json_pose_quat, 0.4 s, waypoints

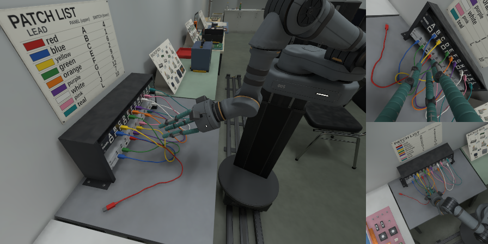R 489 -344 165, 33 -81 -48, 20 -44 88, 30. Base. Camera 843 -49 576, -66 -41 -63, -52 86 -1
{"arm": {"position": [0.489, -0.344, 0.165], "rotation": [0.500, 0.843, 0.174, 0.094], "gripper": 0.030}, "base": [0.000, 0.000, 0.000]}

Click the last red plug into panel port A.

{"arm": {"position": [0.561, -0.316, 0.143], "rotation": [0.466, 0.788, 0.345, 0.207]}}
